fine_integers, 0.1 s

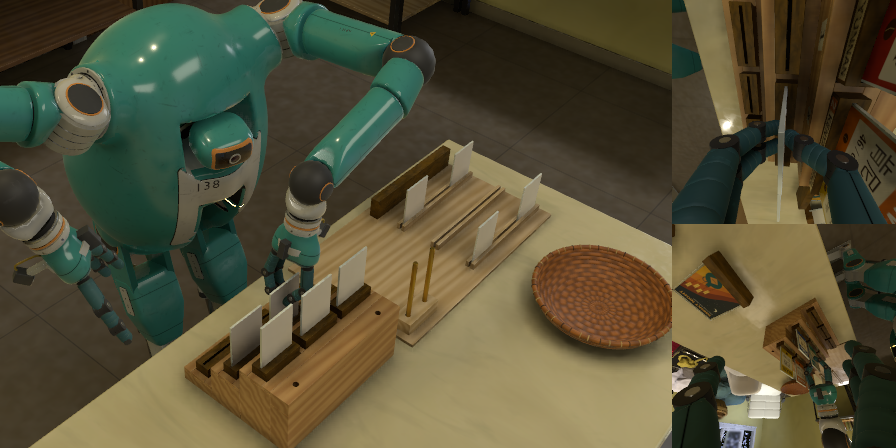R 379 -391 1094, 22 42 -88, -89 45 -1, 126, tips 0 -75 146, 12 74 147, -12 74 147. L 409 -85 918, -2 -21 -98, 100 9 -4, 0, tips 0 7 145, 12 -9 146, -12 -8 146. Base. Camera 1231 -852 2025, -52 56 -64, 70 71 5
37910,-39083,109435,-14181,22888,3470,12610,0,-7494,14556,1152,7368,14672,-1151,7370,14671,40936,-8539,91816,20220,22204,-2481,0,0,662,14457,1151,-852,14577,-1152,-824,14597,0,0,0

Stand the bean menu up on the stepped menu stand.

37908,-39074,109411,-14182,22887,3471,12610,0,-7487,14559,1151,7360,14675,-1152,7360,14675,40929,-8530,91586,20216,22210,-2470,0,0,-1588,13101,1152,922,13701,-1151,1018,13707,1,0,0
